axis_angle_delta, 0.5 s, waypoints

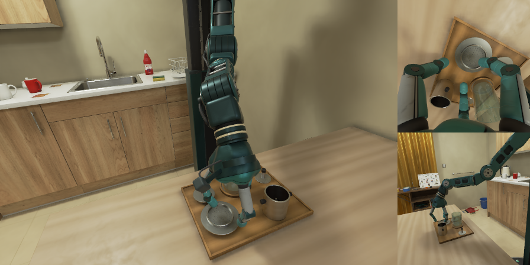R 595 -204 62, 0 0 -100, -100 3 0, 67, tips 0 -42 152, 36 21 153, -36 21 153. Base. Camera 861 -341 393, -86 23 -45, 29 95 -6

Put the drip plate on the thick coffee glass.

position: -1.3 -2.5 -0.2; rotation: 0.00 0.00 -1.00 3.0; gripper: 6.7; thumb: 0.0 0.0 0.0; index: 0.0 0.1 0.0; middle: 0.0 0.1 0.0
base: 0.0 0.0 0.0
